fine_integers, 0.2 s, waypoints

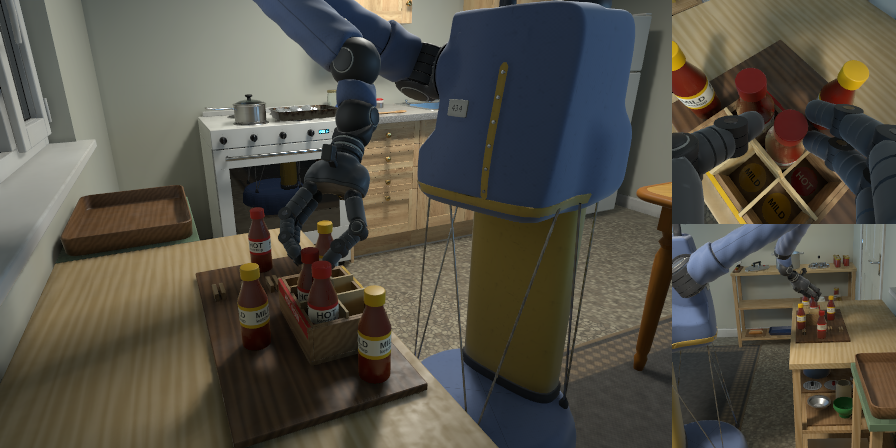R 730 103 152, 64 32 -70, 47 -88 3, 35, tips 0 -29 177, 15 28 178, -15 29 178. Base. Camera 1108 639 443, -58 -74 -35, -78 63 -3
72966,10258,15248,-26705,-6932,-11275,3511,0,-2931,17656,1517,2785,17759,-1517,2876,17829,0,0,0

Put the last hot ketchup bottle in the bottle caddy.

72974,10260,15558,-26711,-6933,-11274,3461,0,-2942,17652,1517,2753,17755,-1517,2777,17792,6,4,3
